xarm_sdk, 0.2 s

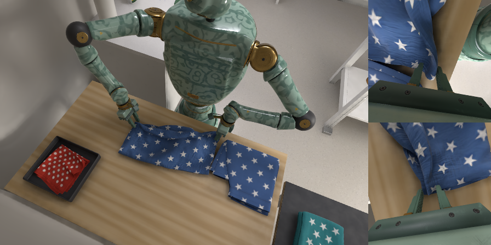R 346 -238 31, 11 36 -93, 99 -4 10, 32. L 236 184 23, 18 -13 -97, -98 -4 -18, 32. Base. Camera 828 185 1090, -48 -15 -86, -39 92 5
right.set_servo_cartesian([346.2, -238.3, 31.2, 173.8, -21.1, 90.2])
right.set_gripper_position(249)
left.set_servo_cartesian([236.2, 183.9, 23.0, -169.6, -7.8, -89.3])
left.set_gripper_position(246)
base.move(0.0, 0.0, 0.0)

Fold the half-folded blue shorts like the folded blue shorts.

right.set_servo_cartesian([335.1, -238.1, 31.2, 173.9, -21.9, 90.1])
right.set_gripper_position(294)
left.set_servo_cartesian([234.4, 183.5, 25.1, -171.1, -7.9, -89.4])
left.set_gripper_position(292)
base.move(0.1, 0.0, 0.0)
